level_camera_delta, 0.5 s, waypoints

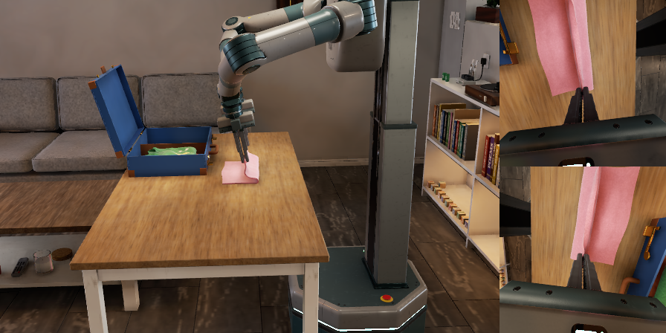R -32 609 2123, 20 98 -1, -98 20 -2, 4. L -33 609 1916, 19 98 1, 98 -19 1, 5. Base. Camera 701, -1 32 95, 100 2 0

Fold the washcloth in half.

R460527501500500490496 L460528500500500490499 B500500500
